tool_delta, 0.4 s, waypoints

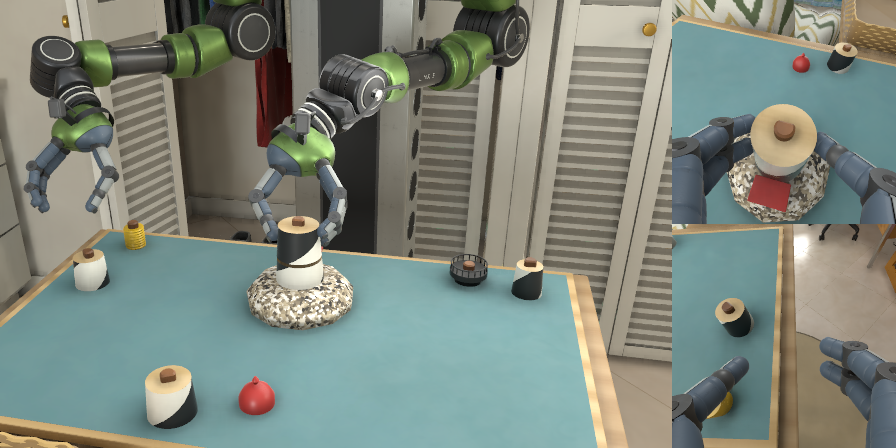R -396 407 931, -9 71 -70, -99 0 13, 62, tips 0 -40 146, 12 39 147, -12 39 147. L -49 386 789, -1 63 -77, -100 1 2, 47, tips 0 32 145, 12 -32 147, -12 -32 146. Base. Camera 499, 0 43 90, 100 0 0

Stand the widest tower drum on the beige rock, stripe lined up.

R500500500500500500501t500500500i500500500m500500500 L495500504500500500498t500501500i500499500m500499500 B500500500
